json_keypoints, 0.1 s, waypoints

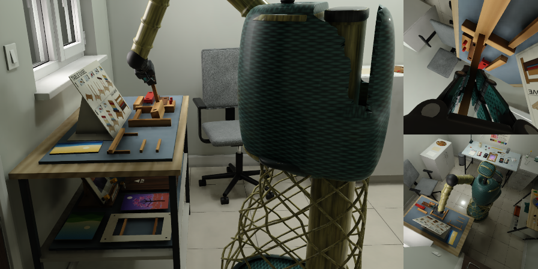R 750 -320 972, 23 -81 -53, 90 39 -21, 15. Base. Camera -242 1325 1347, 39 -86 -33, -92 -40 -2
{"arm": {"points": [722.1, -222.6, 1036.2, 734.2, -327.3, 976.1, 765.8, -313.5, 968.7]}, "base": [0.0, 0.0, 0.000]}

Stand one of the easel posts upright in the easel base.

{"arm": {"points": [720.8, -223.1, 1031.3, 739.9, -324.8, 969.7, 757.8, -316.9, 965.5]}, "base": [0.0, 0.0, -0.001]}
